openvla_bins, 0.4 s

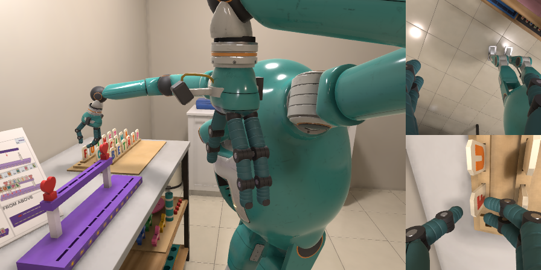R -529 33 1298, -36 88 29, 92 39 -2, 26, tips 0 -22 146, 12 21 146, -12 21 147. L 39 52 412, 0 96 27, -32 -26 91, 126, tips 0 75 145, 12 -74 147, -12 -74 147. Base. Camera 488, 0 -96 -27

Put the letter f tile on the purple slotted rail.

128 141 132 129 128 128 53 128 128 128 128 128 128 128 128 128 128 128 128 128 128 128 255 128 128 128 128 128 128 128 128 128 128 128 128
